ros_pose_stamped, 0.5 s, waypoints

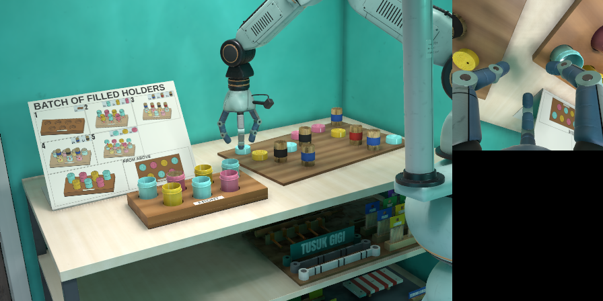R 523 285 114, 1 2 -100, -10 99 2, 59, tips 0 -37 147, 33 19 147, -32 19 147. Base. Camera -816 958 602, 86 -40 -33, -44 -90 -5
pose: {position: {x: 0.5234, y: 0.2848, z: 0.1139}, orientation: {x: -0.050, y: 0.999, z: 0.008, w: 0.004}}
gripper: {position: 0.0591}
thumb: {thumb_x: 0.0000, thumb_y: -0.0374, thumb_z: 0.1469}
index: {index_x: 0.0325, index_y: 0.0188, index_z: 0.1467}
middle: {middle_x: -0.0324, middle_y: 0.0191, middle_z: 0.1467}
base: {forward: 0.0000, left: 0.0000, turn_left: 0.000}

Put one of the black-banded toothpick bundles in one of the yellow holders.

pose: {position: {x: 0.5525, y: 0.1506, z: 0.1071}, orientation: {x: -0.051, y: 0.999, z: 0.002, w: 0.004}}
gripper: {position: 0.0597}
thumb: {thumb_x: 0.0000, thumb_y: -0.0375, thumb_z: 0.1468}
index: {index_x: 0.0330, index_y: 0.0192, index_z: 0.1467}
middle: {middle_x: -0.0325, middle_y: 0.0190, middle_z: 0.1466}
base: {forward: -0.0002, left: 0.0000, turn_left: 0.000}
